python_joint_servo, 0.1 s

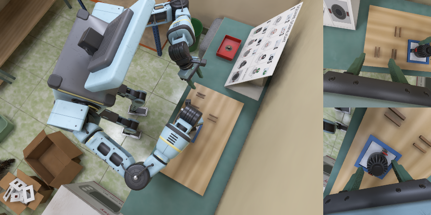R joints 117 32 -80 98 -94 97 126, 528 -135 69, 0 0 -100, 87 50 0, 72. L joints 116 34 -72 119 -114 91 60, 524 84 138, 46 -17 -87, -35 -94 0, 60. Torso joints 330. Base. Camera 530 -347 1025, -16 28 -95, 97 22 -10
right.servo_j([2.038, 0.551, -1.397, 1.712, -1.637, 1.700, 2.201])
right.gripper.move(0.072)
left.servo_j([2.026, 0.586, -1.264, 2.071, -1.993, 1.583, 1.049])
left.gripper.move(0.060)
torso.move(0.330)
base.move(0.000, 0.000, 0.000)

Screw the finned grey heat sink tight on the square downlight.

right.servo_j([2.081, 0.551, -1.399, 1.712, -1.604, 1.715, 2.202])
